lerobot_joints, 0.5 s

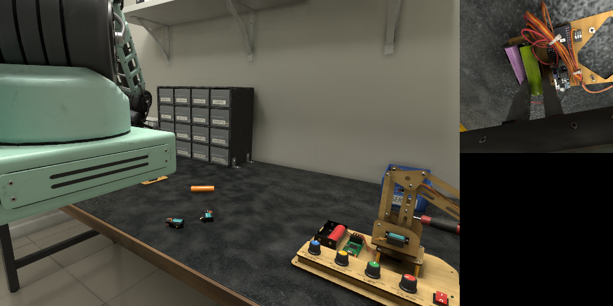R joints -55 58 -13 88 41 36 18, 590 339 795, -9 21 -97, -5 -98 -20, 17. Torso joints 674. Camera 94 -435 1041, 80 56 -22, 58 -81 2
{"j1.pos": -55.1, "j2.pos": 58.0, "j3.pos": -12.8, "j4.pos": 87.7, "j5.pos": 40.6, "j6.pos": 36.0, "j7.pos": 17.7, "grip.pos": 16, "t1.pos": 674.0}

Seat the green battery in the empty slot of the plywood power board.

{"j1.pos": -56.2, "j2.pos": 57.4, "j3.pos": -13.1, "j4.pos": 89.6, "j5.pos": 40.7, "j6.pos": 32.2, "j7.pos": 17.4, "grip.pos": 29, "t1.pos": 673.8}
